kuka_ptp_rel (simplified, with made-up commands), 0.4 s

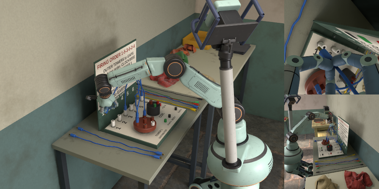R joints -30 37 64 -39 75 133, 580 188 171, 25 -47 -85, -7 -88 46, 2, tips 0 -6 128, 10 3 133, -10 3 133. Torso joints 193. Base. Camera -289 1432 1048, 41 -78 -47, -88 -47 0

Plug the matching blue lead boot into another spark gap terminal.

PTP_REL {A1 3.38, A2 -3.74, A3 10.75, A4 -11.45, A5 -1.93, A6 -17.76}
GRIP(0.0)
